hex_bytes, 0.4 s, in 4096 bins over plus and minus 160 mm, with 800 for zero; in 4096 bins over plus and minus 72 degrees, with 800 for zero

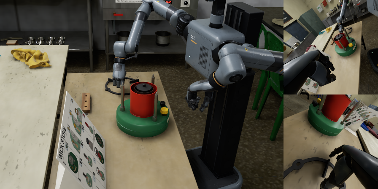R -81 939 1682, 3 99 14, -13 14 -98, 54, tips 17 -1 124, 28 95 125, 6 44 75, -13 40 67. L 233 661 1055, -2 100 0, 80 1 -60, 10, tips 16 -34 124, 25 -60 125, 6 -59 125, -13 -40 66. Camera 976, 2 51 86, 100 -4 0

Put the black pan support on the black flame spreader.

8008138B48008008008018018257F57FC7EA7F5800800800800800800800800800800800800E63800800800800800800800800800800800800
